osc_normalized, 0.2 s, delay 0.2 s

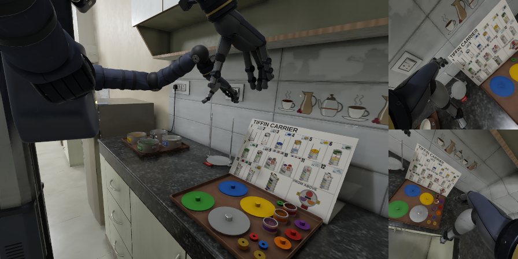R 408 -374 427, 0 0 -100, 100 0 0, 96, tips 15 -12 123, 21 106 124, 4 106 125, -13 107 122, -28 104 102. L 610 -22 339, 0 0 -100, -100 0 0, 96, tips 15 36 106, 21 -130 107, 4 -131 108, -13 -131 104, -30 -123 86. Base. Camera 131 -731 426, 44 87 -23, 90 -44 4

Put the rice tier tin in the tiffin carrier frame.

[0.000, 0.000, 0.000, 0.000, 0.000, 0.000, -1.00, 0.000, 0.000, 0.000, 0.000, 0.000, 0.000, 0.000, 0.000, 0.000, 0.000, 0.000, 0.000, 0.000, 0.000, 0.000, -0.015, 0.133, -0.071, 0.001, 0.000, 0.018, -1.00, 0.000, 0.000, 0.000, 0.000, 0.000, 0.000, 0.000, 0.000, 0.000, 0.000, 0.000, 0.000, 0.000, 0.000, 0.000, 0.000, 0.000, 0.000]
